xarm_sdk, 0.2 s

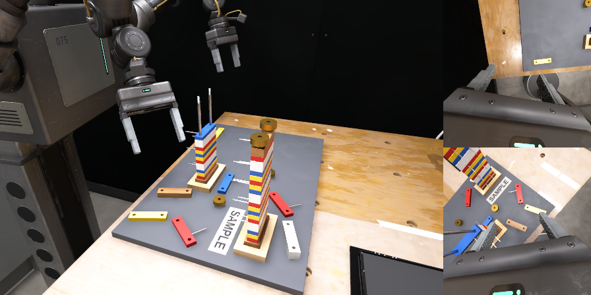R 368 -135 162, 39 -41 -82, -72 -69 0, 89. L 425 347 219, 27 -13 -96, -44 -90 0, 89. Base. Camera 612 -628 436, -19 86 -48, 98 21 -1
right.set_servo_cartesian([368.0, -134.6, 162.0, -179.7, -34.5, -46.6])
right.set_gripper_position(686)
left.set_servo_cartesian([424.8, 346.8, 219.4, 180.0, -17.2, -25.8])
left.set_gripper_position(687)
base.move(0.0, 0.0, 0.0)

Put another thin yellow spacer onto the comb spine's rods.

right.set_servo_cartesian([358.3, -180.3, 113.3, -180.0, -36.7, -66.1])
left.set_servo_cartesian([425.3, 347.6, 219.0, 179.9, -17.2, -25.8])
base.move(0.1, 0.0, 0.0)
